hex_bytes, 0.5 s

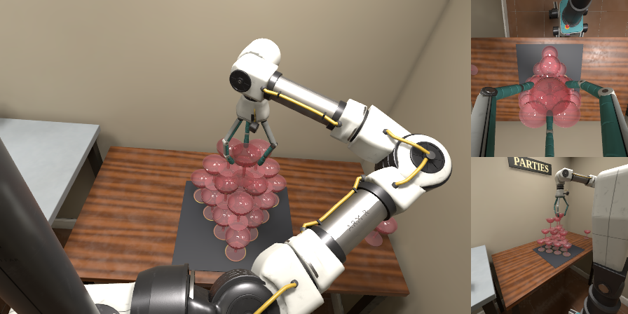R 76 605 621, 0 100 0, -86 0 52, 76, tips 0 -44 199, 39 22 199, -38 22 199. Base. Camera 1733, 5 70 71, 100 -7 0

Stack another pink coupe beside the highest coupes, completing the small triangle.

803802984800800800A69800800800800800800800800800800800800
